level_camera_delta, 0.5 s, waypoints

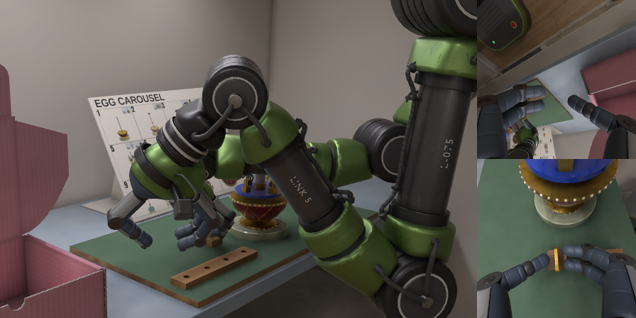R -39 380 1052, 37 81 45, 78 -1 -63, 18, tips 0 -18 129, 12 17 131, -12 17 131. L -91 277 700, -9 94 33, -96 0 -27, 30, tips 0 24 130, 12 -23 130, -12 -23 131. Base. Camera 422, 1 22 98, 100 -3 0

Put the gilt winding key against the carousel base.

R500505500500500500482t500509500i500491500m500491500 L500500500500500500499t500500500i500500500m500500500 B500500500
